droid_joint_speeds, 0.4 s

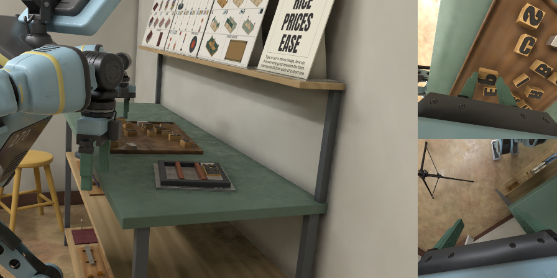R joints 141 71 -91 131 -75 98 -119, 380 -305 117, 0 0 -100, 0 100 0, 110. L joints 111 126 -76 121 98 -90 -58, 219 590 72, 0 1 -100, 82 58 1, 41. Torso joints 319. Base. Camera 625 -1198 410, -3 98 -22, 100 5 8

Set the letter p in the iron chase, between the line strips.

[0.00, 0.00, 0.00, 0.00, 0.00, 0.00, 0.00, 0.00, -0.10, -0.40, 0.27, 0.37, 0.06, -0.07, 0.64, 0.72, 0.001, 0.000, 0.000, 0.000]
